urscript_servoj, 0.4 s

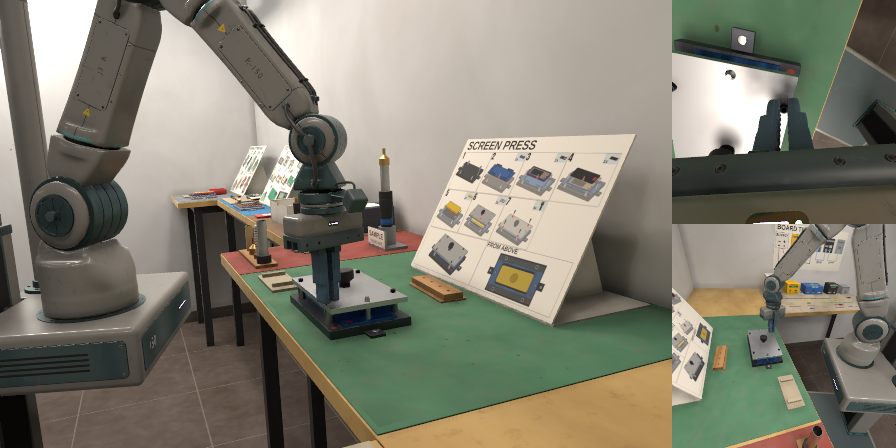R joints 15 19 -1 124 1 37 -141, 446 -112 59, 0 0 -100, -83 -56 0, 7. Torso joints 444. Base. Camera 430 -882 283, 4 99 -16, 100 -5 -6
servoj([0.2659, 0.3349, -0.0216, 2.1578, 0.0176, 0.6505, -2.4634])
rq_move(239)
set_torso([0.444])
set_base([0.000, 0.000, 0.0000])

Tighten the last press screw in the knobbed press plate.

servoj([0.0753, 0.3431, -0.2403, 2.1607, 0.1385, 0.6492, -1.6647])
rq_move(255)
set_base([0.000, 0.000, 0.0001])
